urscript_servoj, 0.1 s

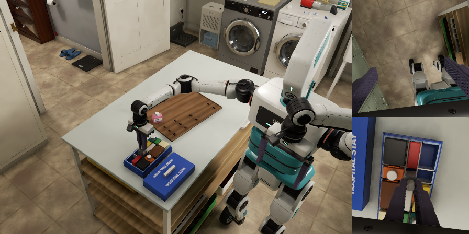R joints 68 67 -64 74 -99 93 -6, 482 -511 120, 0 1 -100, 18 -98 -1, 15. L joints 154 22 -126 79 -34 100 -138, 412 156 483, 0 0 -100, 0 -100 0, 128. Torso joints 390. Base. Camera 1081 378 1259, -51 -55 -66, -74 67 1
servoj([1.1798, 1.1636, -1.1210, 1.2896, -1.7356, 1.6148, -0.0978]) # right
rq_move(225) # right
servoj([2.6950, 0.3893, -2.2076, 1.3839, -0.5933, 1.7441, -2.4056]) # left
rq_move(0) # left
set_torso([0.390])
set_base([0.000, 0.000, 0.0000])

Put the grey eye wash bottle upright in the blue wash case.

servoj([1.1714, 1.1597, -1.1234, 1.2830, -1.7374, 1.6019, -0.1006]) # right
rq_move(255) # right
